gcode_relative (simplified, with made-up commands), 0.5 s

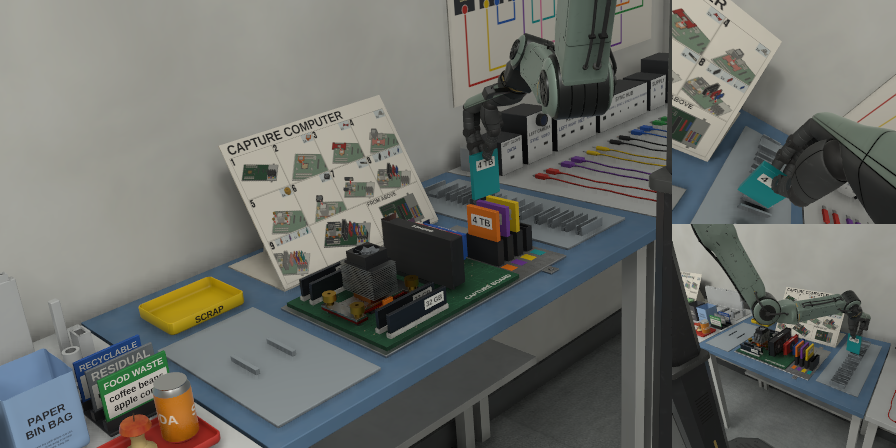R 611 -337 938, 11 -2 -99, 98 -19 11, 5, tips 19 43 148, 31 66 150, 8 67 150, -13 52 67. Base. Camera -603 1010 1493, 74 -57 -36, -64 -76 -11

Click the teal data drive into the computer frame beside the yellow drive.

G91 G1 X-47.8 Y34.9 Z11.8 A0.0 B0.0 C-21.1 S0.0
